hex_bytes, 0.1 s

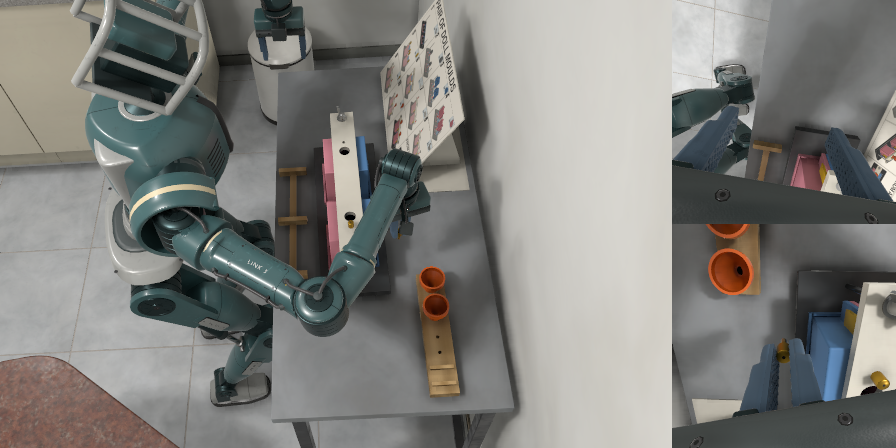R 70 1200 766, 0 100 -1, -95 0 -30, 12. L -183 1136 1238, 0 100 0, 100 0 1, 80. Base. Camera 1378, -4 84 55, 100 5 0

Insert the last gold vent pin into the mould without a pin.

6BC81D7C1800800800FFF80080080080080080046C800800800
